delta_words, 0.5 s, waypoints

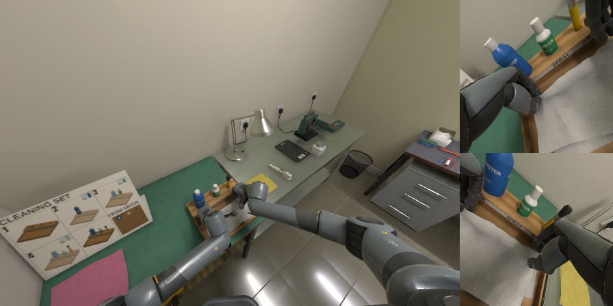R 47 746 440, 0 100 1, -58 -1 82, 22, tips 17 27 123, 25 66 125, 6 67 125, -14 66 121. L -101 766 335, -1 100 -1, 58 0 -82, 0, tips 19 -47 120, 24 -58 125, 6 -53 123, -13 -51 121. Camera 804, 0 68 73, 100 0 0

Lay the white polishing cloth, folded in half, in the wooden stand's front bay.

R right 21 up 25 near 38t500500500i500500500m500499500r500500500 L right 0 tipaway 0t503473484i498523489m500509495r500500500
